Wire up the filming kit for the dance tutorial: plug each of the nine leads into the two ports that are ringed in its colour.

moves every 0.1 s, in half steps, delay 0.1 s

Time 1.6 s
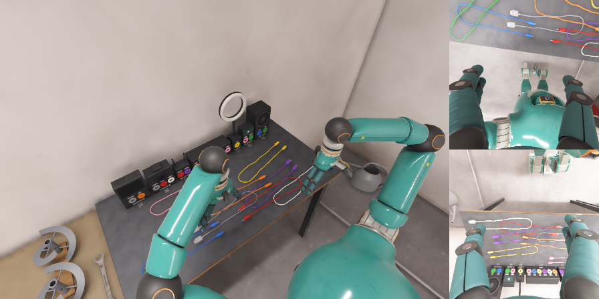C546 R572673377499600500422499438126t500425646i512574647m488574647e645633382 L484663345500600501578499562126t500575645i512426647m488426647e455634282

hold
R500494500e502490490 L500494500e495506506
R501482498e507466470 L501480498e489508519
R502464496502500501500e510442456 L501462498502500501500e486502524
R502450496e509430449 L504450497e495482520
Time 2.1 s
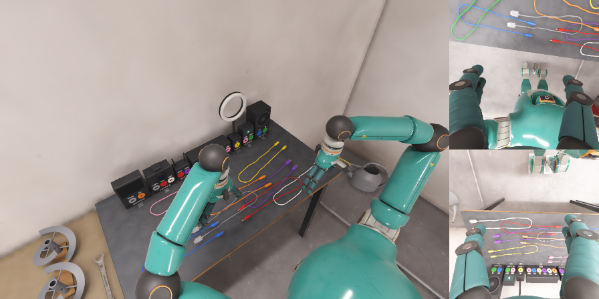C546 R572670377499600500422499438126t500425646i512574647m488574647e646630379 L484660345500600501578499562126t500575645i512426647m488426647e454635284

R503444499e504428444 L504444497e505464509
R503450499e503434453 L501448498501500503500e508458502
R501456498502500501500e501438461 L500456500e508458497
R500458500e501442470 L500460500e506458496
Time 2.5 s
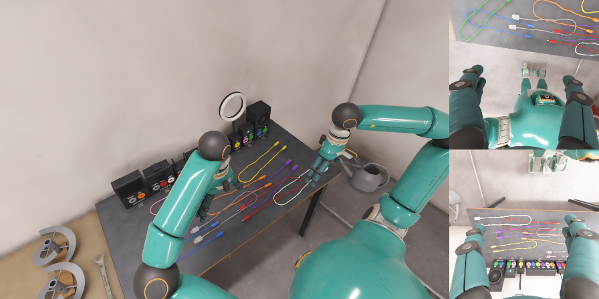C546 R573659376498600501422499438126t500425646i512574647m488574647e647615368 L485648345499600502578499563126t500575645i512426647m488426647e454629287

R499462502e500446480 L500462500e507460494
R499468502498500499500e498450490 L499468502498500499500e506462496
R498478504e497452496 L497480505e505466494
R496494505498500499500e496470503 L497498507499500497500
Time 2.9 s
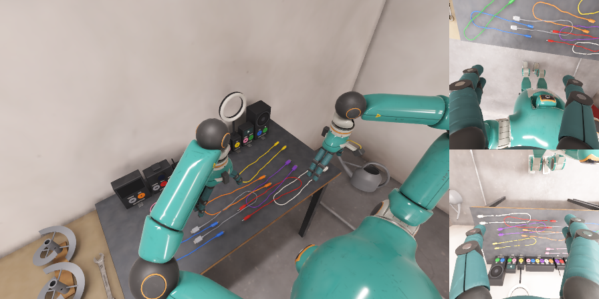C546 R572651376498600501422499438126t500425646i512574647m488574647e647603363 L485640345499600501578500563126t500575645i512426647m488426647e456620286

hold
R499504502
hold
L501496498
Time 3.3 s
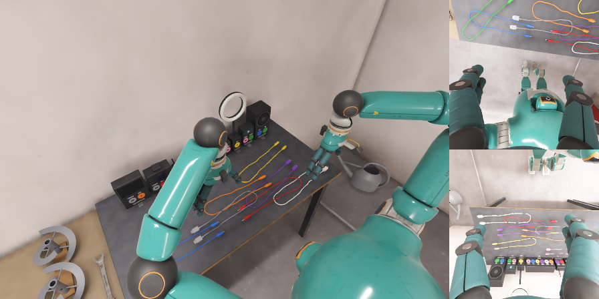C546 R572651377499600500422499438126t500425646i512574647m488574647e646599364 L484641346500600501578499563126t500575645i512426647m488426647e456618285

hold
hold
L500498500
hold
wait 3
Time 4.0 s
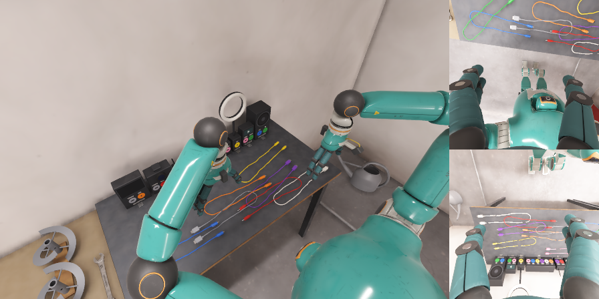C546 R572651377499600500422499438126t500425646i512574647m488574647e646599364 L484641345500600501578499563126t500575645i512426647m488426647e456618285

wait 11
Rt500504500i500496500m500496500 Lt500496500i500504500m500504500
R500498500t500512500i500488500m500488500e500506509 L500498500t500488500i500512500m500512500
Lt500488500i500512500m500512500e504494497
Rt500510499i500489499m500489499 Lt500490500i500511500m500511500
Rt500507499i500490499m500490499 Lt500493500i500511500m500511500
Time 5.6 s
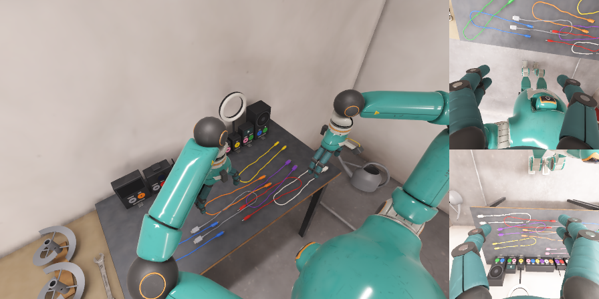C546 R572651377499600500422499438109t500436646i512562647m488562647e646600365 L484640346500600501578499563109t500564646i512438647m488438647e456617285

Rt500506500i500489500m500489500 Lt500494500i500511500m500511500
Rt500506500i500488500m500488500 Lt500494500i500511500m500511500
R500500500t500506500i500487498m500487498 Lt500494499i500511499m500511499
Rt500507500i500488494m500488494 Lt500493500i500511495m500511495
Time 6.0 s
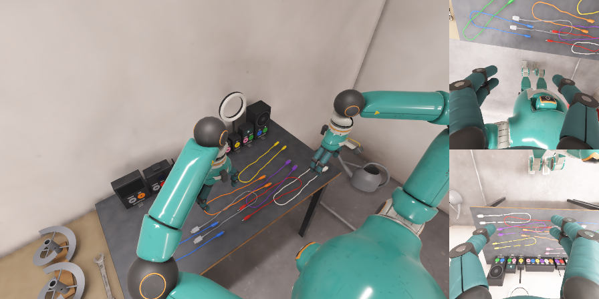C546 R572651377499600500422499438089t500444646i512549647m488549647e646600365 L484640346500600501578499563089t500556646i512450647m488450647e456617285

Rt500508500i500487488m500487488 L504502500499502497500t500492499i500512490m500512490
Rt500509499i500488486m500488486 L511504501500502491500t500491499i500513485m500513485
Rt500509496i500489490m500489490 L517508501502504486500t500491496i500511488m500511488e494504493
Rt500510492i500490495m500490495 L522510501504504482500t500491493i500510493m500510493e493504488
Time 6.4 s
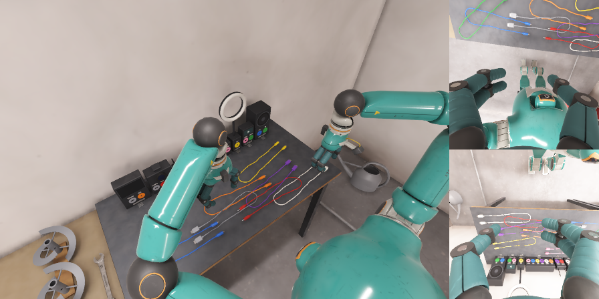C546 R572651377499600500422499438062t500453645i512532634m488532634e646600365 L486641346505600501579495562063t500547645i512466635m488466635e456618285

Rt500510488i500490498m500490498 L530508501504506478500t500491490i500510498m500510498e491508487
Rt500512487i500494499m500494499 L537508502505506471500t500488487i500506499m500506499e491508487
Rt500510491i500495499m500495499 L543506503505504465500t500490491i500505500m500505500e489510481
Rt500508496i500497500m500497500 L548502501506504459500t500492495i500504500m500504500e485514480
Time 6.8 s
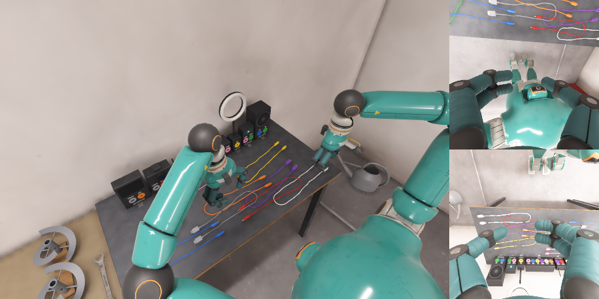C546 R572651377499600500422499438039t500467632i512523631m488523631e646600365 L493643346523597505579479558040t500533633i512476631m488476631e454619282

Rt500506499 L553496501508502455500t500494498e484516477
Rt500505500 L555486501510500451500t500494500e483518474
L556478504508496446500t500495500e484518473
Rt500507498i500497498m500497498 L554466508508492442500t500494498i500503498m500503498e485516466
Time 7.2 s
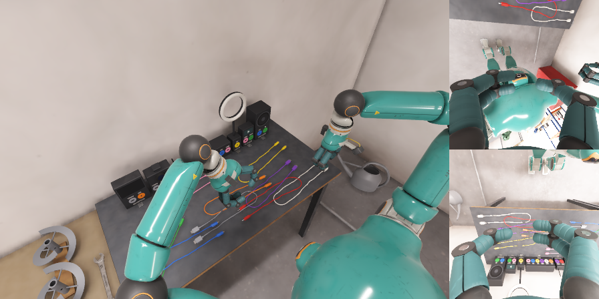C546 R572651377499600500422499438029t500475629i512520631m488520631e646600365 L506641347554583510567450554029t500525630i512479631m488479631e451622277

Rt500504500i500499500m500499500 L548456511508486437500t500497500i500501500m500501500e485518466
Rt500505498i500496498m500496498 L537444515507482435500t500496498i500504498m500504498e484522464
Rt500499501i500501501m500501501 L522436519505476434500t500501501i500499501m500499501e485524466
Rt500500501 L504430529504470431500t500500501e486524460
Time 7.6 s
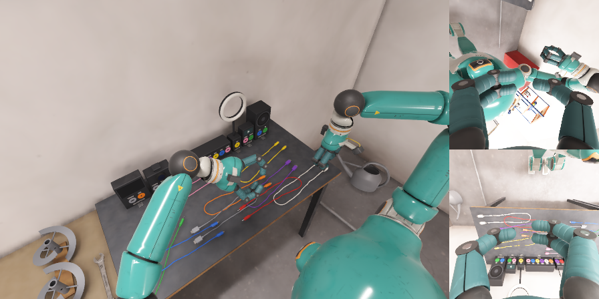C546 R572651377499600500422499438021t500480628i512518629m488518629e646600365 L516629350584549522530423556022t500521628i512482630m488482630e448626270

Rt500499501 L485428537499464431500e487522456
L462432544495456431500e490522455
L436442552491450430500e492522452
L412460556485446433500e494522453
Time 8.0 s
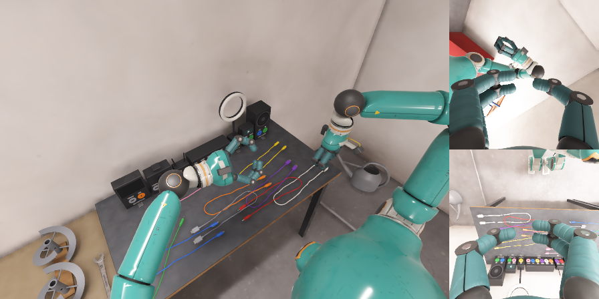C546 R572651377499600500422499438023t500479629i512520630m488520630e646600365 L510613359588503548472423557024t500521630i512480631m488480631e445630261

L390480554478442434500e496520452
L374510551470440437500e499518451
L363540541464440441500e501518452
L360572529458438443500e503518451
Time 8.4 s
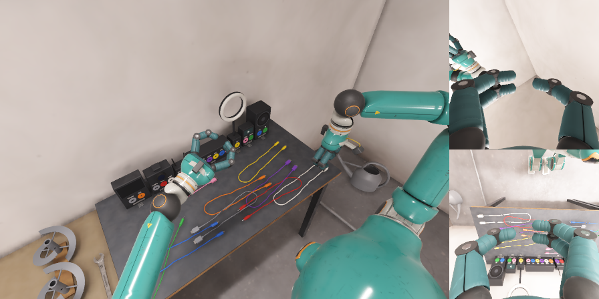C546 R572651377499600500422499438024t500479629i512520631m488520631e646600365 L485611371554480582420459543024t500521630i512480631m488480631e445635251

L364602511450440446500
L374630491443444448500
L393646469439448451500e511508454
L415664446435454451500e511514454
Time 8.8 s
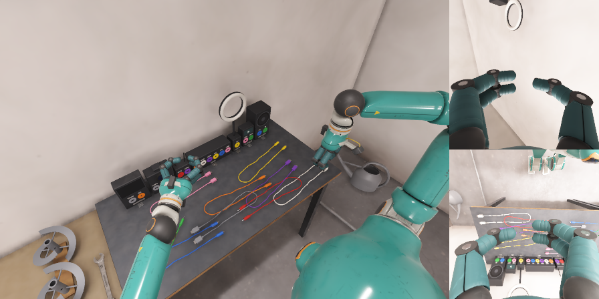C546 R572651377499600500422499438024t500479629i512520631m488520631e646600365 L455635372509502600401507508024t500521630i512480631m488480631e446638240

L443670424431460454500
L466662409432466457500
L481634405437470464500
L483610406443470471500
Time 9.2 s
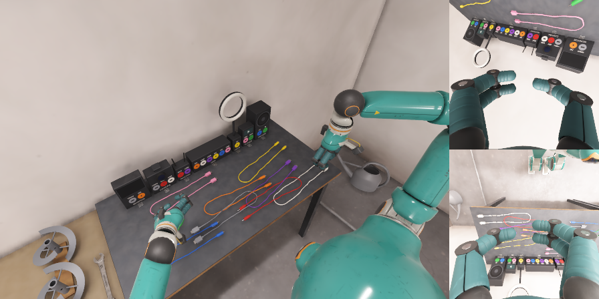C546 R572651377499600500422499438024t500479629i512520631m488520631e646600365 L443672355490550586411535470024t500521630i512480631m488480631e449640230

L479584408448470480500
L481568409452472484500
L485554411456474486500
L488544413459474487500
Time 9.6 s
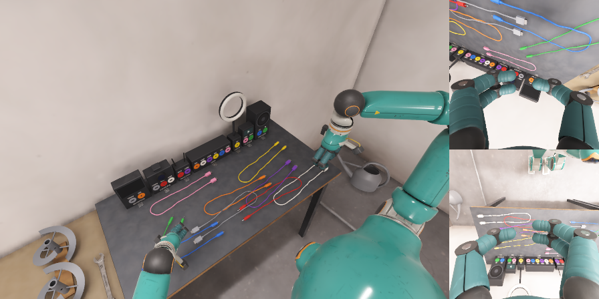C546 R572651377499600500422499438024t500479629i512520631m488520631e646600365 L439691334485579559427531439024t500521630i512480631m488480631e452640225

L493536417461476488500
L497530421465478490500
L500524425469480492500
L503518433470484493500
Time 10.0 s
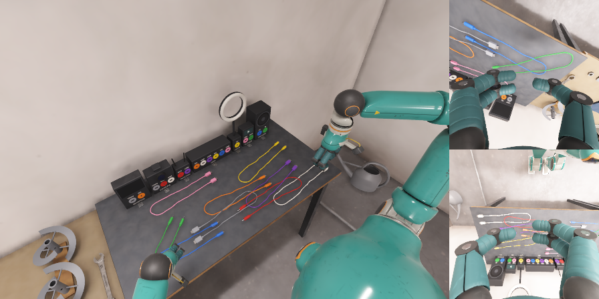C546 R572651377499600500422499438024t500479629i512520631m488520631e646600365 L438699315484593533442518420024t500521630i512480631m488480631e453640222

L504514440472486493500
L504510449478488496500
L504506458482490496500
L503504466486492496500
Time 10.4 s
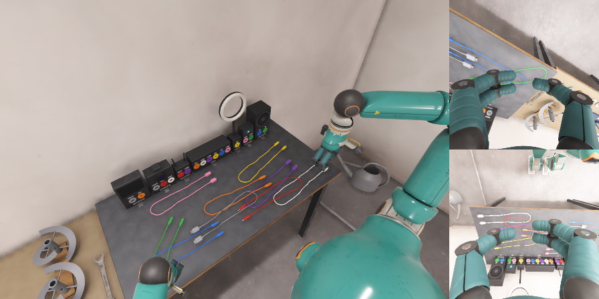C546 R572651377499600500422499438024t500479629i512520631m488520631e646600365 L439702302486598514451505413024t500521630i512480631m488480631e455640220

L502502477490494498500
L502502486492496498500
L501500494
hold
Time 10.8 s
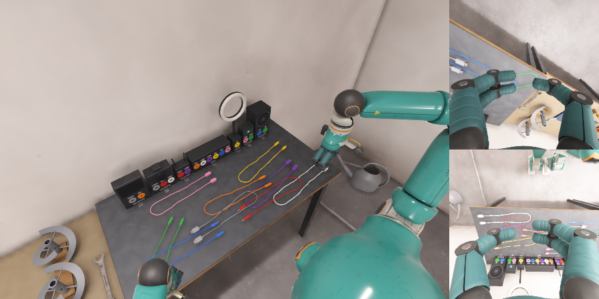C546 R572651377499600500422499438024t500479629i512520631m488520631e646600365 L439702297488599506455500411024t500521630i512480631m488480631e455640219

L500500500
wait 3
R498502499497500501500
R496502498494498504500
R496504498492496507500e505502503
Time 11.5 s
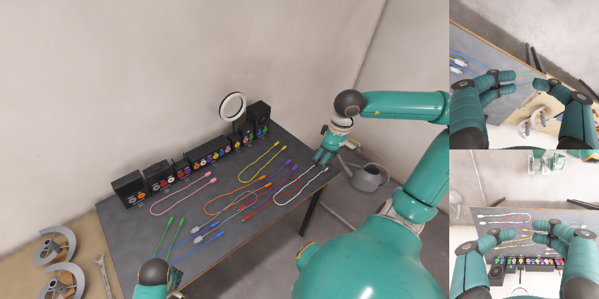C546 R572651377499600500422499438024t500479629i512520631m488520631e646600365 L439702297488599506455500411024t500521630i512480631m488480631e455640219

R494504499489496510500e509502500
R490504498485496513500e510504502
R487506498482494516500e511510505
R486504498482494520500e515510505
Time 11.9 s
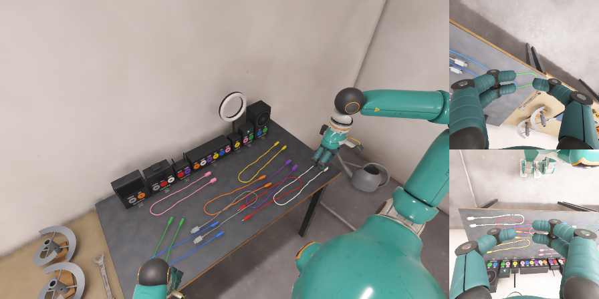C546 R570652376492599491424488436024t500479629i512520631m488520631e648601366 L439702297488599506455500411024t500521630i512480631m488480631e455640219

R482502500479496526500e517512506
R479498503477496529500e519512507
R475498506476496533500e520516509
R473492511478498538500e522518510
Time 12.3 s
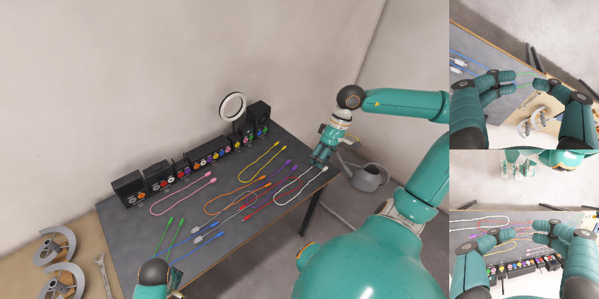C546 R566652376475593475431464437024t500479629i512520631m488520631e651604367 L439702297488599506455500411024t500521630i512480631m488480631e455640219

R471488519478500543500e524520511
R471484528479504545500e524522511
R472482540480510548500e524524511
R473482553483514550500e524526514
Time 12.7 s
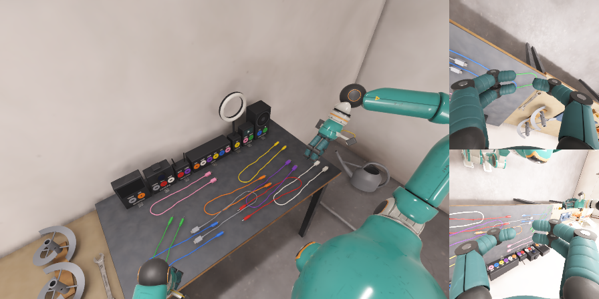C546 R559649379449576460447435446024t500479629i512520631m488520631e656608369 L439702297488599506455500411024t500521630i512480631m488480631e455640219

R475482566487520551500e524528514
R482484580488526549500e524530514
R489490594491532547500e524532516
R498500607493538543500e524532516
